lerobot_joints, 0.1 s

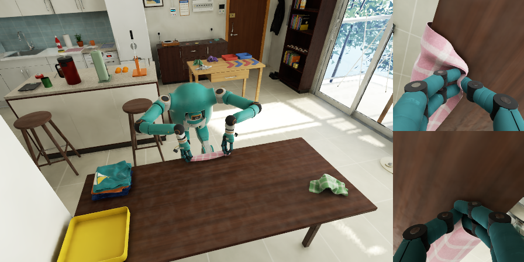R joints 103 62 -58 101 84 -85 -151, 574 -130 28, 17 16 -97, -82 -52 -23, 0, tips 0 -3 145, 12 2 146, -12 7 146. L joints 105 63 -61 102 -95 86 84, 569 139 31, 17 -13 -98, 92 38 11, 0, tips 0 8 146, 12 -5 147, -12 -5 146. Torso joints 313. Base. Camera 1564 -236 959, -81 14 -58, 20 98 -5
{"right_j1.pos": 103.2, "right_j2.pos": 61.7, "right_j3.pos": -58.0, "right_j4.pos": 100.5, "right_j5.pos": 83.9, "right_j6.pos": -85.3, "right_j7.pos": -151.4, "right_grip.pos": 0, "right_thumb_x.pos": 0.0, "right_thumb_y.pos": -3.4, "right_thumb_z.pos": 144.5, "right_index_x.pos": 11.5, "right_index_y.pos": 2.4, "right_index_z.pos": 145.9, "right_middle_x.pos": -11.5, "right_middle_y.pos": 6.8, "right_middle_z.pos": 145.8, "left_j1.pos": 105.4, "left_j2.pos": 63.4, "left_j3.pos": -60.7, "left_j4.pos": 102.0, "left_j5.pos": -95.2, "left_j6.pos": 85.5, "left_j7.pos": 84.0, "left_grip.pos": 0, "left_thumb_x.pos": 0.0, "left_thumb_y.pos": 8.3, "left_thumb_z.pos": 145.5, "left_index_x.pos": 11.5, "left_index_y.pos": -5.5, "left_index_z.pos": 147.4, "left_middle_x.pos": -11.5, "left_middle_y.pos": -4.9, "left_middle_z.pos": 146.1, "t1.pos": 313.0, "forward.pos": 0.0, "left.pos": 0.0, "turn_left.pos": 0.0}

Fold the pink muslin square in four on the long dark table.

{"right_j1.pos": 103.3, "right_j2.pos": 61.5, "right_j3.pos": -58.0, "right_j4.pos": 100.2, "right_j5.pos": 83.9, "right_j6.pos": -85.4, "right_j7.pos": -151.6, "right_grip.pos": 0, "right_thumb_x.pos": 0.0, "right_thumb_y.pos": 5.6, "right_thumb_z.pos": 140.0, "right_index_x.pos": 11.5, "right_index_y.pos": -4.0, "right_index_z.pos": 143.0, "right_middle_x.pos": -11.5, "right_middle_y.pos": -0.5, "right_middle_z.pos": 143.3, "left_j1.pos": 105.4, "left_j2.pos": 63.4, "left_j3.pos": -60.8, "left_j4.pos": 101.8, "left_j5.pos": -95.2, "left_j6.pos": 85.5, "left_j7.pos": 83.7, "left_grip.pos": 0, "left_thumb_x.pos": 0.0, "left_thumb_y.pos": -3.2, "left_thumb_z.pos": 140.1, "left_index_x.pos": 11.5, "left_index_y.pos": 4.3, "left_index_z.pos": 143.1, "left_middle_x.pos": -11.5, "left_middle_y.pos": 3.2, "left_middle_z.pos": 142.5, "t1.pos": 313.0, "forward.pos": 46.0, "left.pos": 0.9, "turn_left.pos": 0.2}
